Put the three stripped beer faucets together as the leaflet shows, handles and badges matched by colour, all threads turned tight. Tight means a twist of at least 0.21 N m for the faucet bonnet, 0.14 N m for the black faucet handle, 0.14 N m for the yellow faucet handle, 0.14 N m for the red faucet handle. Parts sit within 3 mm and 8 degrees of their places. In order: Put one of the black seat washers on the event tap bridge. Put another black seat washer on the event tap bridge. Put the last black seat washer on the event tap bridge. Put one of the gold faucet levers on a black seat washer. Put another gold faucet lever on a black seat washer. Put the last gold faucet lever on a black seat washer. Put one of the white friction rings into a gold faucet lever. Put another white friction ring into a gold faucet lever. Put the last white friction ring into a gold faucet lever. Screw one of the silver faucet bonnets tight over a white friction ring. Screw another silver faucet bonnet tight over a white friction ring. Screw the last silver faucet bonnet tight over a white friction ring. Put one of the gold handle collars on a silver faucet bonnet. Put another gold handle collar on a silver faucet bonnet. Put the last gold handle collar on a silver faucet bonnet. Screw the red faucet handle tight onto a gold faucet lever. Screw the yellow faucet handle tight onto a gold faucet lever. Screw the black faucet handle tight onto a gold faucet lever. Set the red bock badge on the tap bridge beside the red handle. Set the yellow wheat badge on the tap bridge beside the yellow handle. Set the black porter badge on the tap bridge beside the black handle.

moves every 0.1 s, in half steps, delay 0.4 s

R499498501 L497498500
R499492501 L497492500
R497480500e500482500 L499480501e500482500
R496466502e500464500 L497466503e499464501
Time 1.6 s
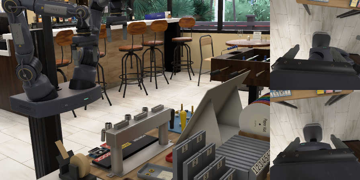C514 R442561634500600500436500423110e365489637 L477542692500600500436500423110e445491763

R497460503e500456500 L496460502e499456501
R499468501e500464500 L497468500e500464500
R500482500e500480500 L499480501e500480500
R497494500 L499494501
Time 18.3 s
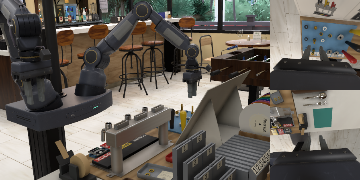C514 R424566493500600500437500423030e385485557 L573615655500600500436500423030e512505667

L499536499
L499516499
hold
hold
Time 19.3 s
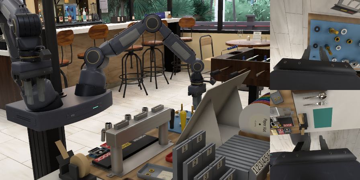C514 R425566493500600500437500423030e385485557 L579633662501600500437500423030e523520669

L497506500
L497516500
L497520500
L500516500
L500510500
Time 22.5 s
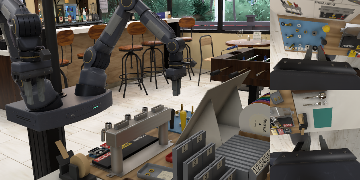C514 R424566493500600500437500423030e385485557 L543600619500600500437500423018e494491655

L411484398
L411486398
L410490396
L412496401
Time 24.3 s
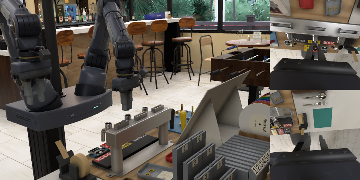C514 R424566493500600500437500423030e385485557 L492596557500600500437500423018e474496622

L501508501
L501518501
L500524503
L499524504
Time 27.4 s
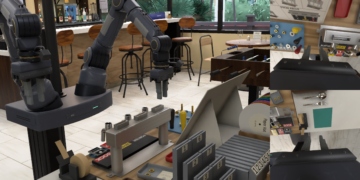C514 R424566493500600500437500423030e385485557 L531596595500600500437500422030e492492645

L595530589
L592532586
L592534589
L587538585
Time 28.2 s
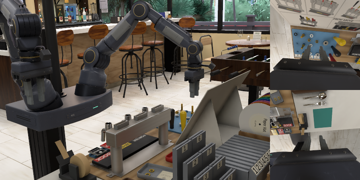C514 R424566493500600500437500423030e385485557 L575609636499600500437499422030e515509660

L514574515
L501560501
L499534499
L497514500
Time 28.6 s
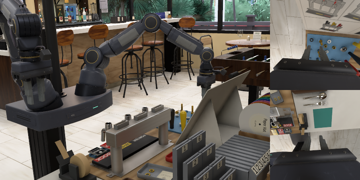C514 R425566493500600500437500423030e385485557 L589620650499600500437499422030e524521664

L497504500
hold
L499498499500502500500
hold
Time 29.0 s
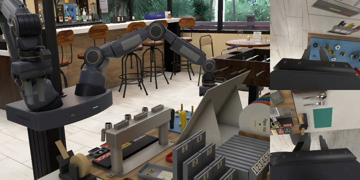C514 R425566493500600500437500423030e385485557 L592633652500600500437500422030e528530664

hold
hold
L499498501
L499502501
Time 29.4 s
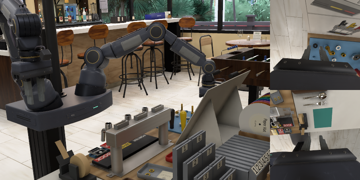C514 R425566493500600500437500423030e385485557 L592634652500600500437500423030e528530664

L497510500
L497518500
L497518500
L499514501
L499508501
L499504501
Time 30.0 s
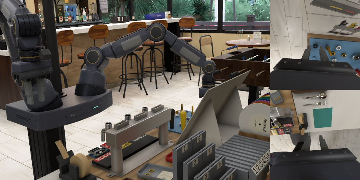C514 R425566493500600500437500423030e385485557 L592635652500600500437500423030e528531663

hold
hold
L497498500500500500470
hold
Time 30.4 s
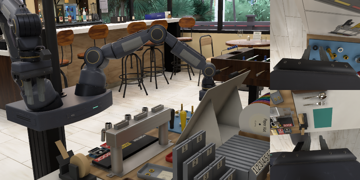C514 R425566493500600500437500423030e385485557 L592638652500600500437500423030e529533663

hold
hold
hold
hold
hold
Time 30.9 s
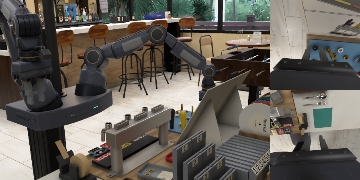C514 R425566493500600500437500423030e385485557 L591638652500600500437500423018e529533663

hold
hold
hold
L496498499
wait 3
L499482501
L496460499
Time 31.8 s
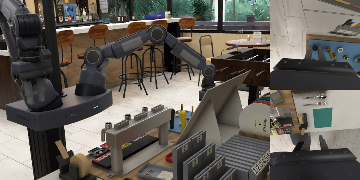C514 R425566493500600500437500423030e385485557 L591638652499600500437500423018e529533663

L485428490
L470406476
L448404456e452416479
L428414439
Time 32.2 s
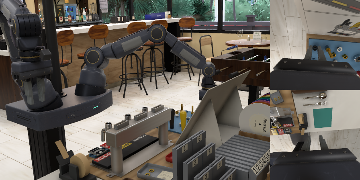C514 R425566493500600500437500423030e385485557 L591636652500600500437500423018e529532663

L418428430
L412440428
L407448421
L404456418
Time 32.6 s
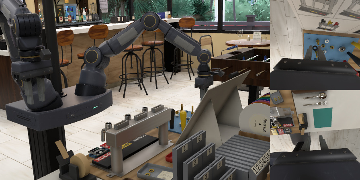C514 R425566493499600500437499423030e385485557 L583617644500600500437500423018e521517662

L404462418
L404466421
L403470420
L403472417500498500500
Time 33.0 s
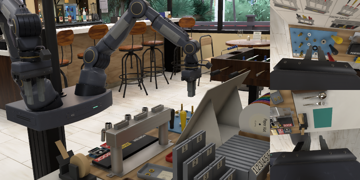C514 R424566493499600500437500423030e385485557 L564605627500600500437500423018e508502657

L404478418
L401482418
L403486420
L404490421
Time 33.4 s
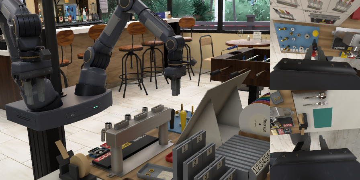C514 R424566493500600500437500423030e385485557 L543598609500600500437500423018e497493652

L415496427
L431502442
L455508463
L473510479
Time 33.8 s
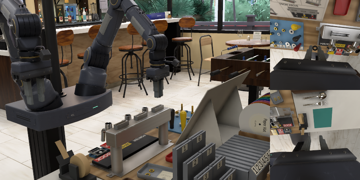C514 R424566493500600500437500423030e385485557 L522594590500600501437501422018e488490645

L490506494
hold
hold
hold
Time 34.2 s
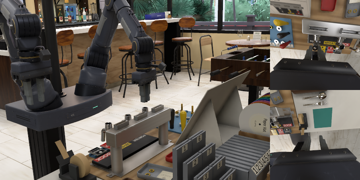C514 R424566493500600500437500423030e385485557 L510595579500600501437501422018e482490637

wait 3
L502498504
hold
hold
L500500503
hold
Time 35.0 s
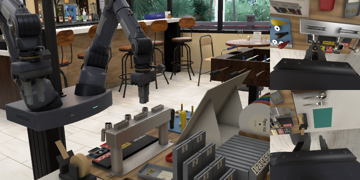C514 R424566493500600500437500423030e385485557 L509596578500600500437500422018e482491636

L500504503
L500512503
L500520503
L501522501
L499518501
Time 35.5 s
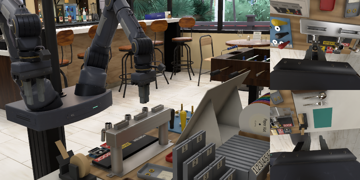C514 R424566493500600500437500423030e385485557 L509596579500600500437500422018e482491636

L499514501
hold
L500502503
hold
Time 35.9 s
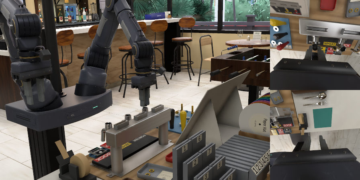C514 R424566493500600500437500423030e385485557 L510600578500600500437500422018e483492634

hold
L500500503500500500512
hold
hold
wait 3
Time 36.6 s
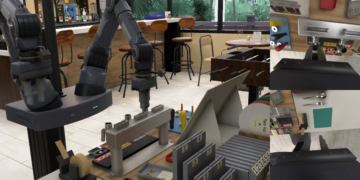C514 R424566493500600500437500423030e385485557 L509602578500600500437500422018e484493633

hold
hold
L503482508
L511468521500500500491
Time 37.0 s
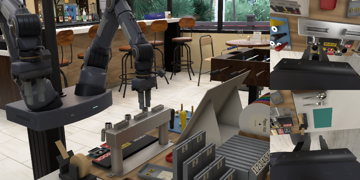C514 R424566493500600500437500423030e385485557 L509602578500600500437500422030e484493633

L530468553
L551478588
L562492608
L570504618
L570514618
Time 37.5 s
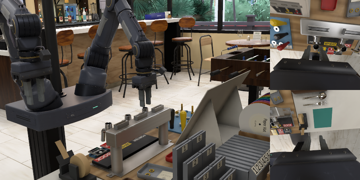C514 R424566493500600500437500423030e385485557 L511598580500600500437500422030e483491636

L570520618
L568524616
L570528618
L567534615
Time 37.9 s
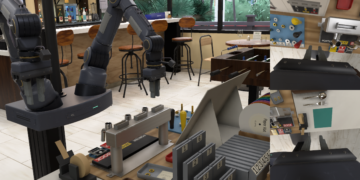C514 R424566493500600500437500423030e385485557 L523596602500600500437500422021e487488651

L567538615
L566544612
L563550607
L554554593
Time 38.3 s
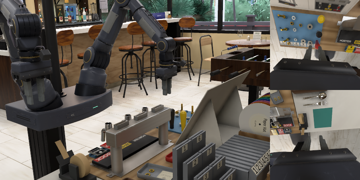C514 R424566493500600500437500423030e385485557 L539602628500600500437500422021e493489662

L541554574
L525544544
L510530519
L502514507
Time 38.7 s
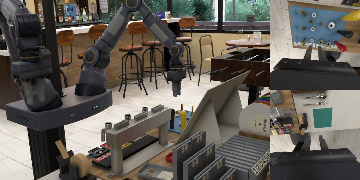C514 R424566493500600500437500423030e385485557 L553612652499600500437500422021e503495669

hold
hold
hold
hold
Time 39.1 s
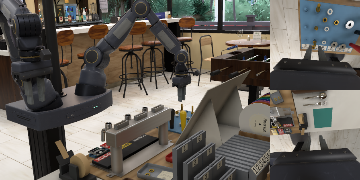C514 R425566493500600500437500423030e385485557 L559622663499600500437500422021e510502672

L499498499
L497498497
hold
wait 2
L499514501499502499500
